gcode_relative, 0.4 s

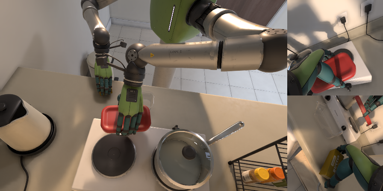R 475 63 30, 20 -5 -98, 27 96 0, 96, tips 15 -18 120, 21 109 122, 4 110 123, -12 110 119, -28 105 102. L 536 334 179, 22 -7 -97, -49 -87 -5, 94, tips 15 9 124, 21 -100 125, 4 -99 126, -13 -99 122, -28 -105 101. Camera 644 574 721, -35 -42 -83, -83 55 7

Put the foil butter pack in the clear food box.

T1 G91 G1 X0.0 Y0.0 Z0.0 A0.0 B0.0 C0.0 S87.8
T1 M100 (thumb) -0.1 1.6 0.5
T1 M100 (index) 0.1 0.5 0.4
T1 M100 (middle) 0.1 -4.7 0.3
T1 M100 (ring) 0.1 -7.6 0.0
T1 M100 (little) -0.2 -0.9 1.2
T2 G91 G1 X0.0 Y0.0 Z0.0 A0.0 B0.0 C0.0 S79.3
